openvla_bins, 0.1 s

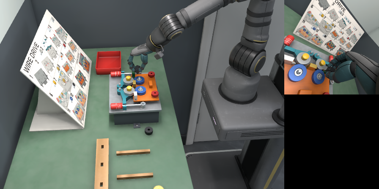R -10 -92 1049, 0 75 66, -92 -26 30, 11, tips 13 36 103, 20 61 105, 6 59 105. Base. Camera 1583, 0 -76 -66

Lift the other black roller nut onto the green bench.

130 118 146 128 141 140 0 128 128 128 128 128 128 128 128 128 128 128 128
